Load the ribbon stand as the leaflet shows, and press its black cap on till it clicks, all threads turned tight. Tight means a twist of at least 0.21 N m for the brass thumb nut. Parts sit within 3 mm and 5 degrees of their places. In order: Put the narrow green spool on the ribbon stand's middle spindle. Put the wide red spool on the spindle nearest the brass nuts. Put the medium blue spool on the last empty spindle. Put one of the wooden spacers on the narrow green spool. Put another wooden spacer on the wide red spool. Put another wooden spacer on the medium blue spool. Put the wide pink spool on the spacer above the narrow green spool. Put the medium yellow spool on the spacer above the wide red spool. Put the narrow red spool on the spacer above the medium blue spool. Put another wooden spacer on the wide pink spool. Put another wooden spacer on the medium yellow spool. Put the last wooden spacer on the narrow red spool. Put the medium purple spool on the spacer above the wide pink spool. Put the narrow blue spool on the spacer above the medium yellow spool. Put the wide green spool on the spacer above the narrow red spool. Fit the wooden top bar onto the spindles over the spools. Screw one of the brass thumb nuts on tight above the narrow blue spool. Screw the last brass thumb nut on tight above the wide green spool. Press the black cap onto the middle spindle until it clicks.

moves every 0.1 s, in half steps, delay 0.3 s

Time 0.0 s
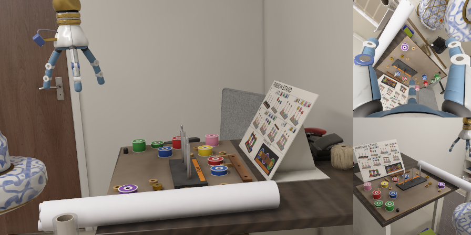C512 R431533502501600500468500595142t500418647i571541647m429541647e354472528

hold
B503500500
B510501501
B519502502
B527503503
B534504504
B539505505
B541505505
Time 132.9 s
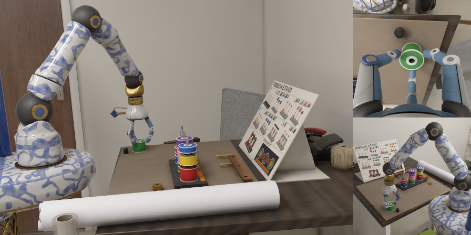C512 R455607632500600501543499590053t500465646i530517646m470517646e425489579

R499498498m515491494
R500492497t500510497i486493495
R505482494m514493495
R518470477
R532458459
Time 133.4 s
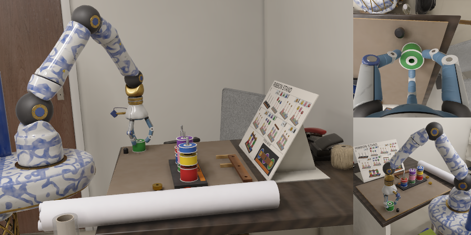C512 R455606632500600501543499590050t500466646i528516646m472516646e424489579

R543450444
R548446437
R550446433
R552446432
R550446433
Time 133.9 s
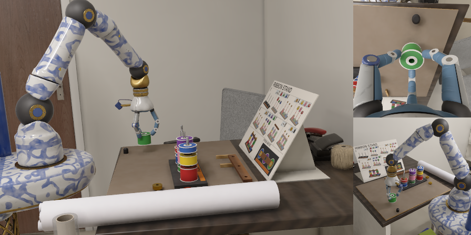C512 R462596622500600501543499590050t500466646i528516646m472516646e422485571

R550446433
R550446433
R553446434
R555448432
R555450430
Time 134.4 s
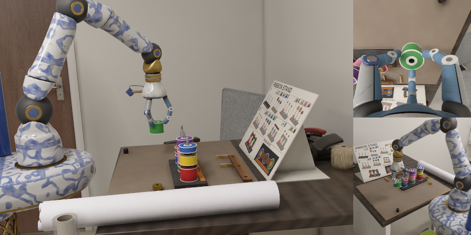C512 R477581603500600502543499590050t500466646i528516646m472516646e419480560

R552454429
R552462432
R546480441
R537498453
R521510472
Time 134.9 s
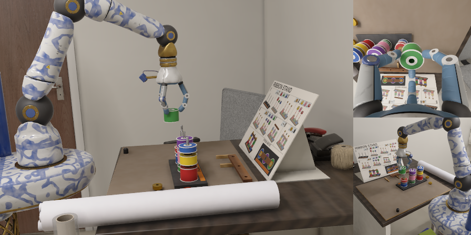C512 R492567584500600501543499590050t500466646i528516646m472516646e419480554

R509516488
R502510499
hold
hold
R500500500
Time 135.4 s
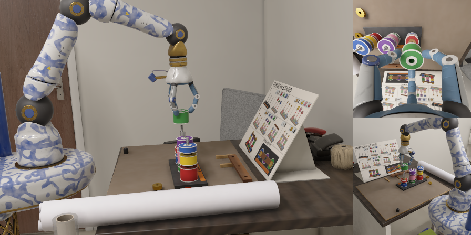C512 R499568575500600501543499590050t500466646i528516646m472516646e424482551

hold
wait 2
R498508501
R498518501499500498500
R500528500
R500536500
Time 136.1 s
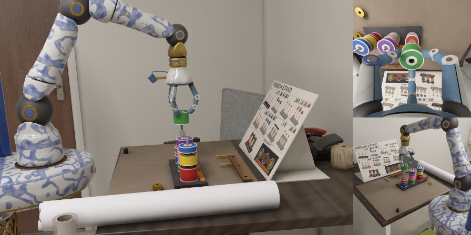C512 R499568575501600501543499590050t500466646i528516646m472516646e424482551

R500532500
R500520500
R499508498
R499502498
hold
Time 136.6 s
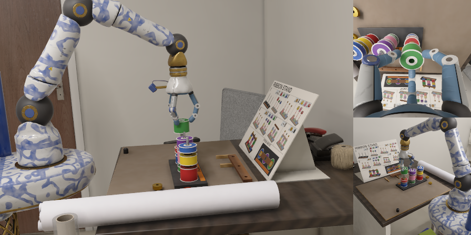C512 R499576576501600500543499590050t500466646i528516646m472516646e426483552

hold
R500510500
R500522500
R500532500e512508493
R500536500
R500528500m515493495
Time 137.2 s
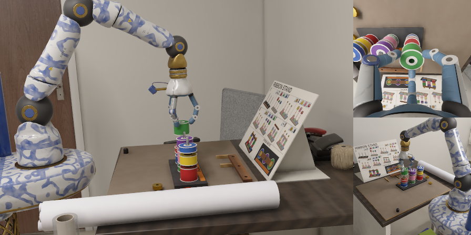C512 R499578575501600501543499590050t500466646i528516646m472516646e427483552

R500518500t500507498i490495497m511495496
Rt500502499i497498499m504498499
R499502498t500499500i501500500m499500500
Rt500499500i501501500m499500500
Rt500498500i501501500m499501500
